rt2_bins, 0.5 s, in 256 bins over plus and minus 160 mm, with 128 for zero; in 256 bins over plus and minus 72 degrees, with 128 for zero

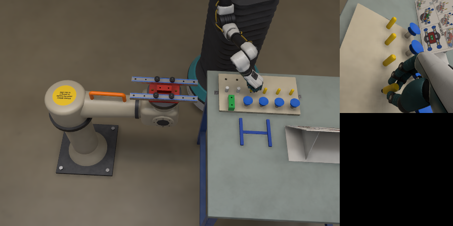R 527 -170 915, 0 0 -100, 64 77 0, 8, tips 15 33 124, 24 58 125, 6 55 125, -10 40 65, -21 39 58. Base. Camera 1363 -916 2524, -45 16 -88, 30 95 2

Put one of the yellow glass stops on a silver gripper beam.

0 116 72 174 129 128 102 255 128 129 128 127 125 127 127 126 127 128 128 125 128 128 126 128 128 128
